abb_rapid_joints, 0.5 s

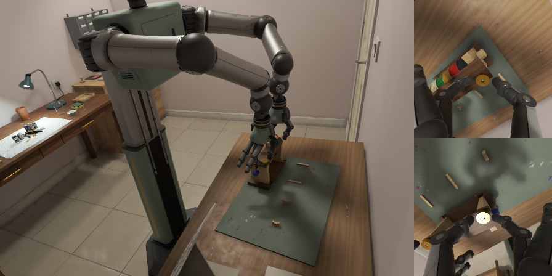R joints 91 4 -122 86 -58 2 -69, 501 -4 136, 1 0 -100, -47 -88 -1, 32, tips 0 -26 145, 23 102 129, 0 24 147, -23 102 129. L joints 77 30 -100 92 -74 -12 16, 508 150 136, -1 0 -100, 71 71 0, 33, tips 0 26 145, 23 -102 130, 0 -25 147, -23 -103 129. Torso joints 891. Base. Camera 814 -811 762, -49 71 -51, 86 49 -15
T_ROB_R: MoveAbsJ [91.2,4.3,-122.4,86.1,-57.6,2.5,-69.3], vmax, fine, tool0;
T_ROB_R: g_MoveTo 32.4;
T_ROB_R: Set_thumb [0.0,-25.9,144.9];
T_ROB_R: Set_index [23.0,102.5,129.0];
T_ROB_R: Set_middle [0.0,24.2,146.7];
T_ROB_R: Set_ring [-23.0,102.4,129.2];
T_ROB_L: MoveAbsJ [76.9,30.3,-99.8,92.0,-74.2,-11.7,16.0], vmax, fine, tool0;
T_ROB_L: g_MoveTo 33.0;
T_ROB_L: Set_thumb [0.0,26.2,144.6];
T_ROB_L: Set_index [23.0,-102.0,129.7];
T_ROB_L: Set_middle [0.0,-24.5,146.8];
T_ROB_L: Set_ring [-23.0,-103.3,128.5];
Set_torso [890.9];
Set_base [0.0,0.0,0.0];

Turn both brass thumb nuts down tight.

T_ROB_R: MoveAbsJ [90.8,4.2,-122.6,85.7,-57.4,2.4,-69.5], vmax, fine, tool0;
T_ROB_R: g_MoveTo 21.8;
T_ROB_R: Set_thumb [0.0,-20.9,144.9];
T_ROB_R: Set_index [23.0,102.6,128.9];
T_ROB_R: Set_middle [0.0,19.1,146.7];
T_ROB_R: Set_ring [-23.0,101.6,129.7];
T_ROB_L: MoveAbsJ [76.9,30.1,-99.9,91.7,-74.1,-11.8,15.6], vmax, fine, tool0;
T_ROB_L: g_MoveTo 23.5;
T_ROB_L: Set_thumb [0.0,22.2,144.6];
T_ROB_L: Set_index [23.0,-101.6,129.9];
T_ROB_L: Set_middle [0.0,-19.4,146.8];
T_ROB_L: Set_ring [-23.0,-103.2,128.5];
